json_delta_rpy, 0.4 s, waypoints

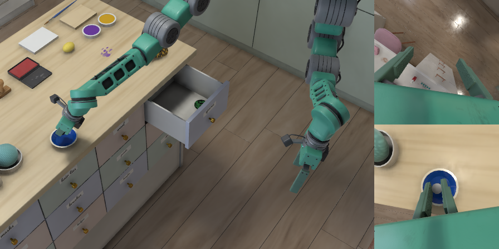R 685 -396 247, 17 -47 -87, -94 -34 0, 20. L 475 406 433, 22 -10 -97, -91 -37 -17, 104. Base. Camera 1396 652 1694, -53 -37 -76, -59 80 2

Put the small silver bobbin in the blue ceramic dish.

{"right": {"position": {"x": -1.8, "y": -0.7, "z": -26.9}, "grip": 0.12}, "left": {"position": {"x": -0.1, "y": 0.0, "z": -0.1}}, "base": {"forward": -0.1, "left": 0.2, "turn_left": 0.0}}
